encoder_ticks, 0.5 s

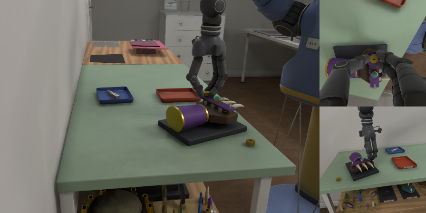R joints 128 18 -122 107 -62 28 1, 721 -23 922, 0 0 -100, -100 10 0, 13, tips 0 -18 177, 15 18 178, -15 17 178. Torso joints 511. Camera 1366 749 1225, -49 -80 -34, -86 51 3
3500,2253,657,3262,1343,2372,2062,13,0,-18,177,15,18,178,-15,17,178,511

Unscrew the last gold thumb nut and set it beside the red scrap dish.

3549,2223,587,3273,1428,2397,1450,0,0,-8,172,15,10,175,-15,10,175,511
